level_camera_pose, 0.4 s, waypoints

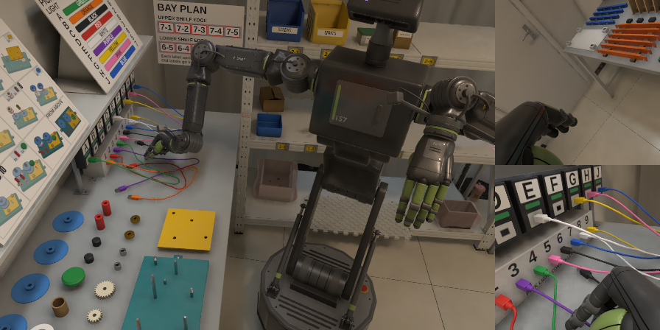R -315 847 1167, -70 71 -9, -21 -8 97, 0, tips 15 39 124, 18 50 125, 6 44 68, -10 41 60, -21 41 55. L 354 516 597, 0 100 0, 44 0 90, 96, tips 15 12 123, 21 -106 124, 4 -106 125, -13 -107 122, -28 -104 102. Base. Camera 889, 3 60 80, 100 -6 0
R421712542430571491479492597000t500500500i500500500m500500500r500500500l500500500 L588629399500600500544500590096t500500500i500500500m500500500r500500500l500500500 B500500500

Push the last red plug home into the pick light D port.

R421716542429570491479491597000t501502499i500503500m500500501r500500501l501499501
